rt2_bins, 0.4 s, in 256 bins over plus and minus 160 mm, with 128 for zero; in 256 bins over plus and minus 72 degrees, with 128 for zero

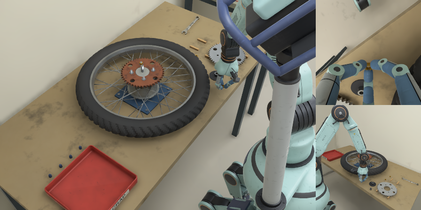R 298 -174 44, 0 0 -100, 88 47 0, 8, tips 0 -12 146, 11 6 146, -10 6 147. Base. Camera -168 777 1083, 44 -49 -75, -76 -66 -1

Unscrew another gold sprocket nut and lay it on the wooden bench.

0 126 126 105 128 128 126 255 128 126 129 129 129 129 125 128 129 128 128 128
